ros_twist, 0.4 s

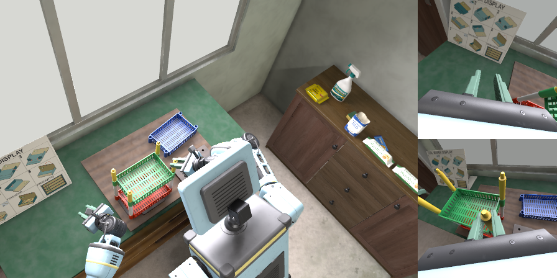R 492 -24 1129, 72 37 -59, 46 -89 1, 18. L 554 387 1054, 79 20 -57, 25 -97 -1, 30. Base. Camera -17 516 2545, 31 -44 -84, -64 -75 16

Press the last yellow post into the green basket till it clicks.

right_twist: {linear: {x: 0.003, y: 0.000, z: -0.058}, angular: {x: 0.00, y: 0.00, z: 0.00}}
right_gripper: {position: 0.000}
left_twist: {linear: {x: 0.000, y: 0.000, z: 0.000}, angular: {x: 0.00, y: 0.00, z: 0.00}}
left_gripper: {position: 0.030}
cmd_vel: {linear: {x: 0.000, y: 0.000}, angular: {z: 0.000}}
